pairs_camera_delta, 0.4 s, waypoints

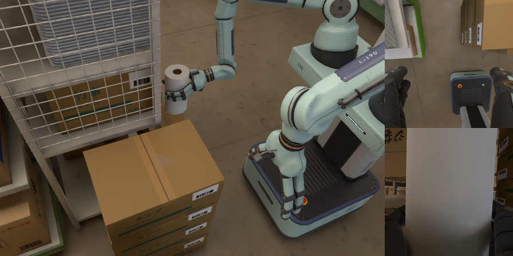R -108 -182 1476, -95 31 -2, 26 75 -60, 66, tips 0 -48 176, 15 42 178, -15 39 177. L 206 140 844, -7 63 78, -41 -73 55, 152, tips 0 92 177, 15 -91 178, -15 -91 178. Camera 1633, 7 -63 -78

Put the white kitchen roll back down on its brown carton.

R: position x=-23 y=+28 z=+76 rotation rx=+1.1 ry=+0.9 rz=-0.6 grip=-15 thumb thumb_x=+0 thumb_y=+6 thumb_z=+0 index index_x=+0 index_y=-8 index_z=-1 middle middle_x=+0 middle_y=-2 middle_z=+0 | L: position x=+0 y=+0 z=+0
